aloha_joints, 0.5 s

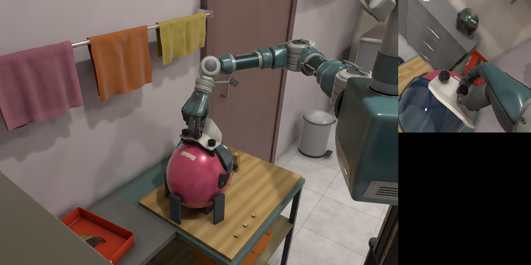R joints 89 77 -94 97 121 -63 -62, 483 -299 1093, 1 0 -100, 30 95 1, 19, tips 15 31 124, 24 64 125, 6 66 125, -10 41 57, -21 41 52. Torso joints 824. Base. Camera 330 646 1639, 14 -86 -50, -99 -16 0
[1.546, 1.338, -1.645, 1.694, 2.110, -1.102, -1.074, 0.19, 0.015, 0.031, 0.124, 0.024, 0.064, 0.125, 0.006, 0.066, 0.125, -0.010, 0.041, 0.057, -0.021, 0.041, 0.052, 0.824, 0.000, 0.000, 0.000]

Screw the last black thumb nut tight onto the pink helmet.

[1.548, 1.390, -1.649, 1.780, 2.011, -0.988, -0.848, 0.03, 0.018, 0.055, 0.115, 0.022, 0.050, 0.121, 0.005, 0.054, 0.120, -0.010, 0.043, 0.056, -0.021, 0.042, 0.051, 0.824, 0.000, 0.000, 0.000]
